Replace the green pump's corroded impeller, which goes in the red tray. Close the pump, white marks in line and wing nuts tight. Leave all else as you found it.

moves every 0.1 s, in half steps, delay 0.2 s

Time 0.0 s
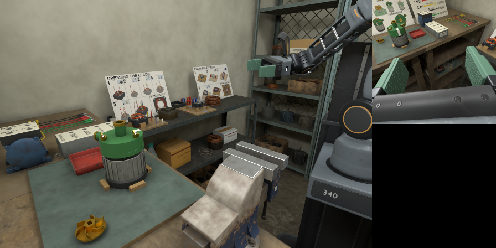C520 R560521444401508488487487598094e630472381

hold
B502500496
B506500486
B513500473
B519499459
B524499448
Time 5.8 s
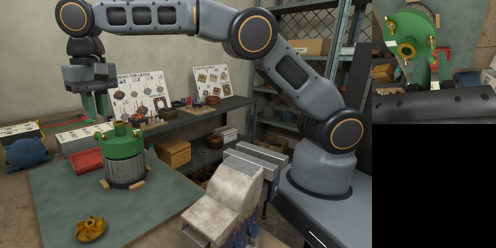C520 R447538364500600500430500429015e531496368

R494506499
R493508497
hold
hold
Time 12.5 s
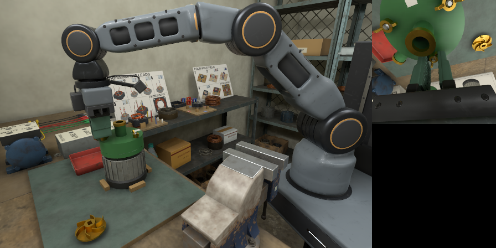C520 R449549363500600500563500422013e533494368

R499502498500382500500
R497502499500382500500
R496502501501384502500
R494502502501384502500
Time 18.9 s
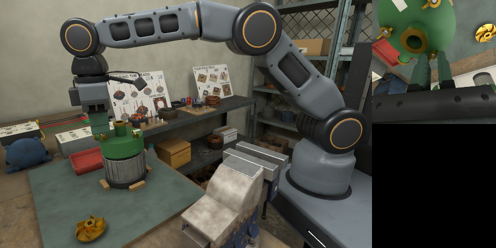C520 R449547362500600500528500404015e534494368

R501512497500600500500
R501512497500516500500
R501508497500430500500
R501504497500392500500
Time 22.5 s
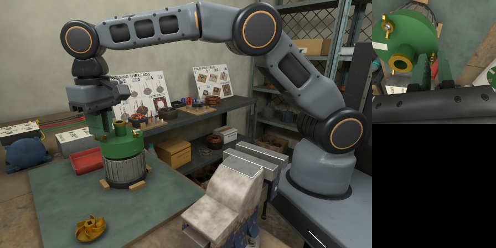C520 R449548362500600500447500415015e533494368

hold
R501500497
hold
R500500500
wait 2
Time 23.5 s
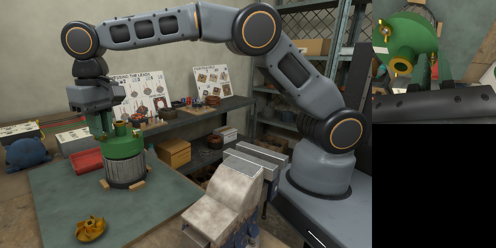C520 R448548363500600500450500413015e533494368

R499504496500384500500
R499504496500384500500
R501502497500384500500
R501500497501384502500
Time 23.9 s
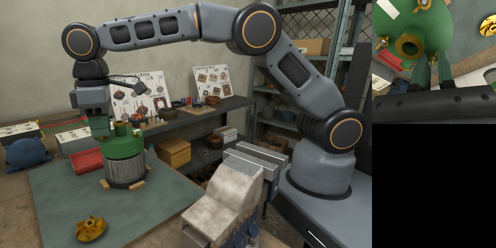C520 R448549363500600500534500406015e533494368

R499500498501386502500
R500500500503384501500
R498502501502384499500
R497504499500384500500
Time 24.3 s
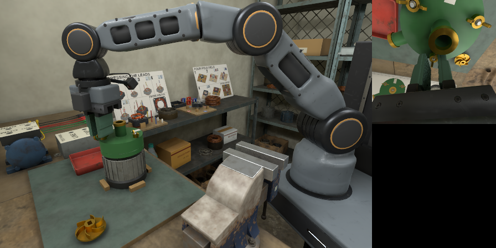C520 R449549363500600500594500467015e534494368

R496506498500384500500
R496506498500384500500
R496506498500384500500
R494506499500384500500
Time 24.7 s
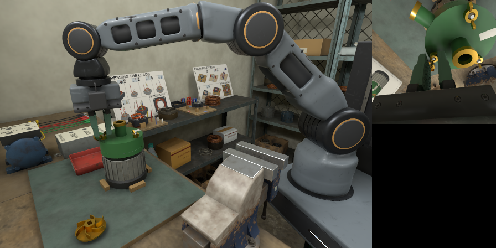C520 R449548363500600501585500552016e533495368

R494504499500400500500
R495496496500482500500
R495490496500570500500
R498492497500608500500
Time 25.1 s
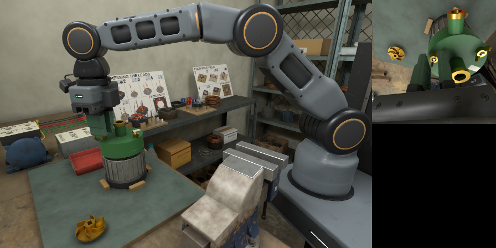C520 R449548363500600500529500596015e533495368

R501496497500616500500
R501500497500616500500
R501500494500616500500
R503500493500616500500
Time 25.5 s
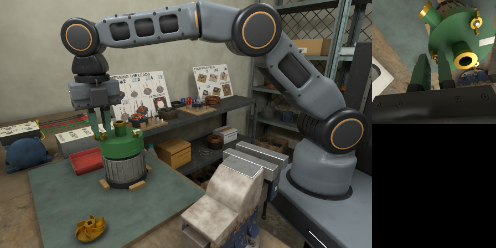C520 R448547363500600500589500547015e533495368

R503500493500616500500
R501502497499616498500
R497502499499616498500
R497502499499616498500
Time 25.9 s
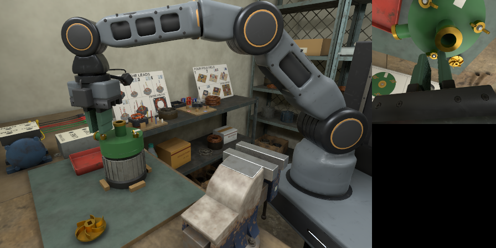C520 R449546363500600500587500451015e534494368

R497504499499616498500
R497504499502616499500
R498504497502616499500
R499506496500616500500
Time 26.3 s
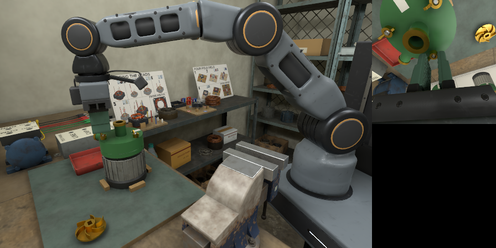C520 R449547363500600500528500404015e533494368

R499510496500600500500
R502510496500518500500
R501510497500430500500
R501506497500390500500
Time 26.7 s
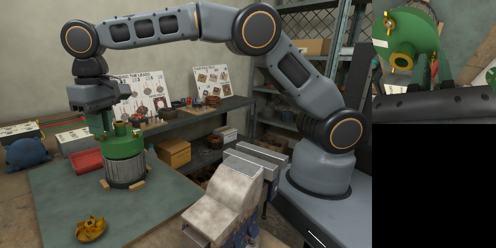C520 R448548363500600501456501410015e533494368

R499506496500384500500
R499506496500382500500
R498506497500382500500
R498506497500382500500
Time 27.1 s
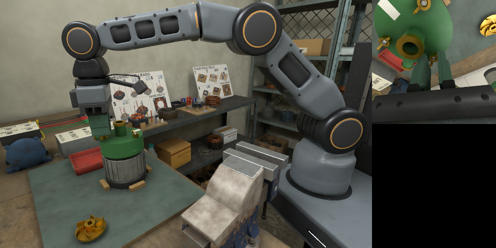C520 R449548363500600500543500410015e534494368

R498506497500382500500
R499506498500382500500
R497506499500384500500
R496506498500384500500
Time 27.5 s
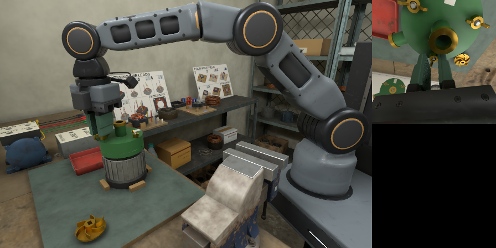C520 R449548363500600500594500467016e533494368

R496506498501384502500
R496506498501384502500
R496506498500384500500
R494506499502384499500
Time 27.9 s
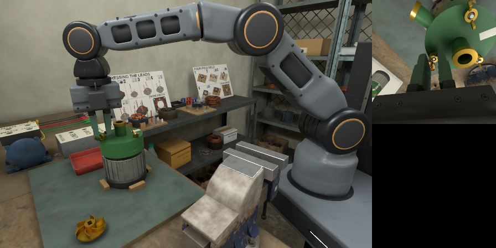C520 R449548363500600500586500552016e533495368

R494506499500392500500
R495506496500432500500
hold
hold
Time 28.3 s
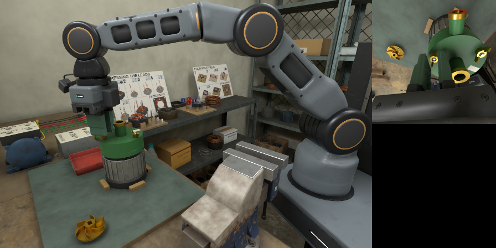C520 R449548363500600500521500598015e533495368

hold
R498494497500550500500
R499484496500598500500
R501488494500614500500
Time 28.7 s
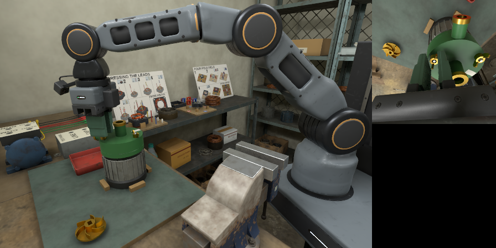C520 R448548363500600501532499595015e533495368

R501496494500616500500
R503500493500616500500
R501500497500616500500
R499502498500616500500
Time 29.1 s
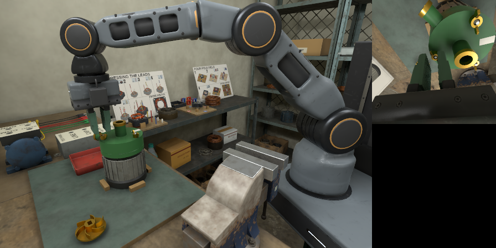C520 R449546363500600501593500536015e534494368

R497502499499616498500
R499502498499616498500
R499504498500616500500
R499504498500616500500
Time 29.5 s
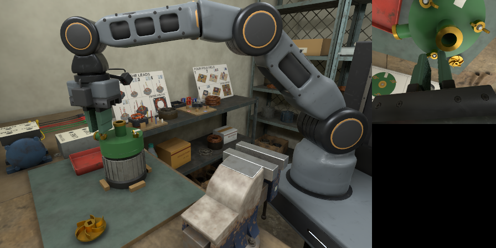C520 R449546363500600500592500461015e533494368

R501502497500616500500
R502500496500616500500
R501502497499616498500
R501506497499614498500
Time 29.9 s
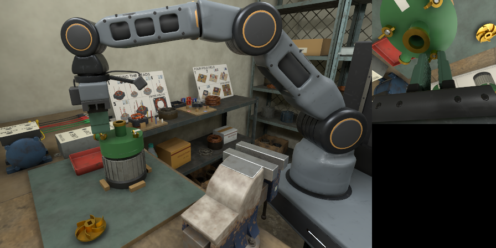C520 R448547363500600501527501404015e534494368

R501512497500600500500
R501512497500518500500
R501510497500430500500
R499506498500390500500
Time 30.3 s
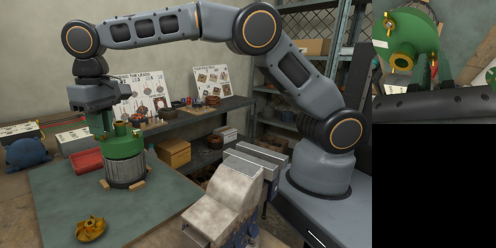C520 R449548363500600500461500408015e534494368

R498502497501384502500
R499500496501384502500
R501500497500384500500
R501500497500384500500
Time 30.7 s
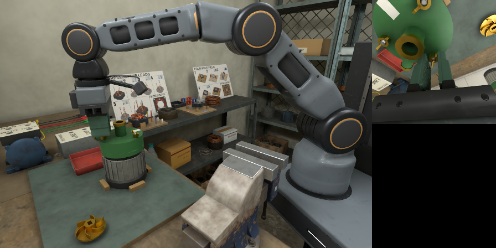C520 R448549363500600500534500406015e533494368

R499502498501384502500
R499502498501384502500
R499502498500384500500
R497502499502384499500
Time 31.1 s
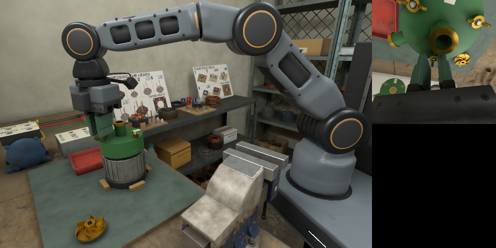C520 R449549363500600500594500467015e533494368

R496504501501384502500
R494504499500384500500
R494506499500384500500
R494506499500382500500
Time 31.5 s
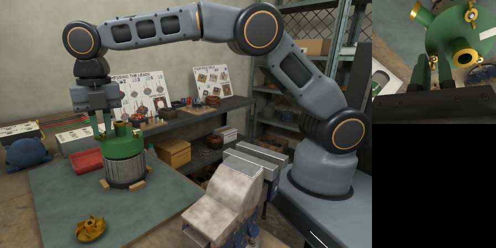C520 R449548363500600500579500561015e533495368

R496506498500390500500
R495506496500432500500
hold
hold
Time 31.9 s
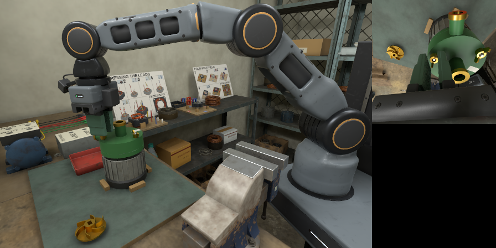C520 R449548363500600500521500598015e532495368

R499500496
hold
hold
R503500493
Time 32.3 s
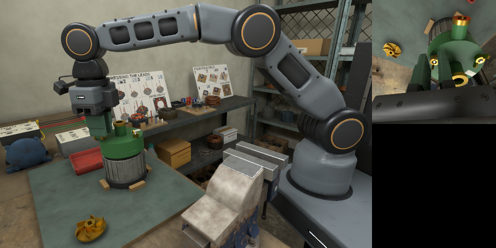C520 R448549363501600500517500599015e533495368

hold
hold
hold
R499502496
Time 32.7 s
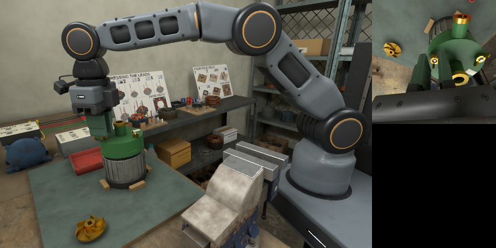C520 R449548363500600500517500598015e533494368

hold
R499496496500526500500
R499488496500572500500
R501488497500604500500
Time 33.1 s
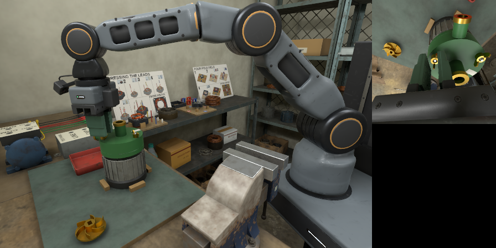C520 R449548363500600500520500598015e533494368

R502494499500614500500
R500500500500616500500
R499502498500616500500
R501502497499618498500
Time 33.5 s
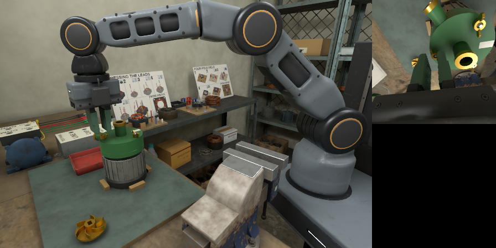C520 R449546363500600500588500547015e534494368

R501502497499616498500
R502502499502616499500
R501500497502614499500
R501500497500616500500
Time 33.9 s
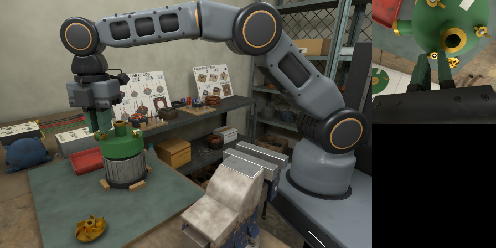C520 R449546363500600500596500471015e534494368

R499502498500616500500
R499502498500616500500
R501502497500616500500
R501504497500614500500
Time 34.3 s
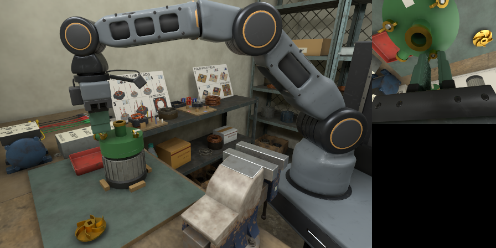C520 R449546363500600501538501408015e533494367

R501510497500616500500
R501512497500564500495
R501510497500470500500
R501506497500404500495
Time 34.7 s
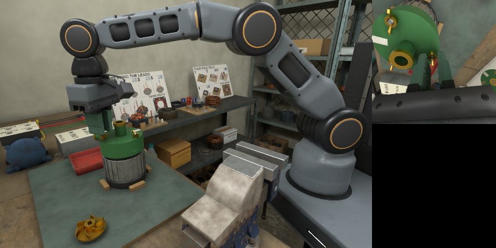C520 R449548363500600501457501410015e533494367

R499504498500386500500
R501504497500384500497
R501502497500384500500
R502500496500384500497
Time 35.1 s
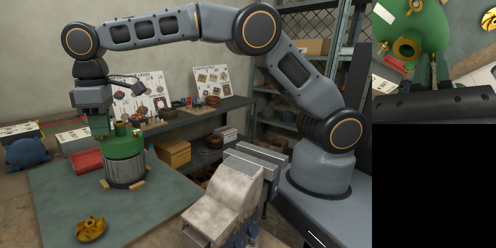C520 R448548363500600501523501403006e533494368

R501500497500384500500
R501500497500382500500
R501500497500384500500
R499500498501384502500
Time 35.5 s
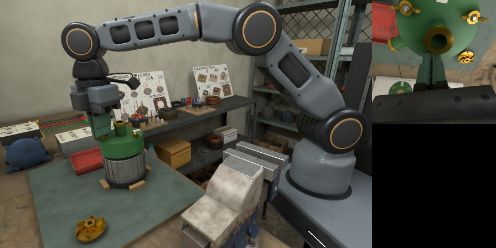C520 R449549363501600501590500457002e533494368

R499500498499384503504
R499500498498384501500
R499498498500384500500
R496498498500384500500
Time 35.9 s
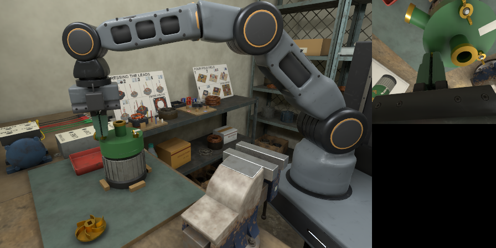C520 R449549363500600500591500542002e534494368

R496496498500384500500
R498500497501410502500
R498500497501458502500
R496502498
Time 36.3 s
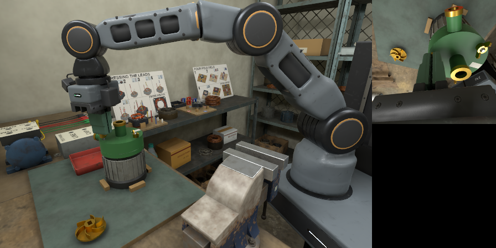C520 R449548363501600501527499596002e533494368

hold
hold
R498482497498504501500
R502462496498514504500
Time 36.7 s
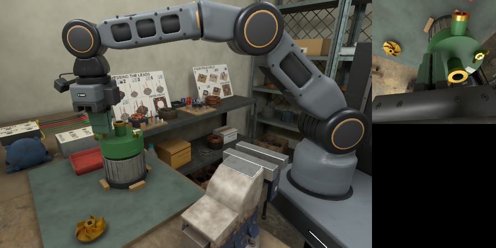C520 R449547363500600501517499599002e533494368

R522452497497538517500
R545456496493560529500
R563472494485570539500
R568494493478574543500
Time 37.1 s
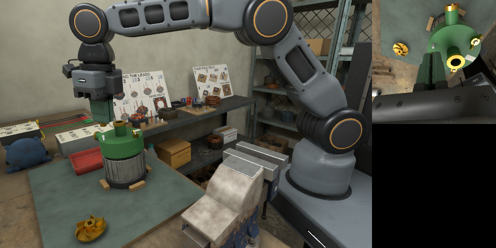C520 R453538363488599499543506590002e545485369

R567518499471580539500
R565536505462590533500
R561552505454596518500
R563562501449598503500
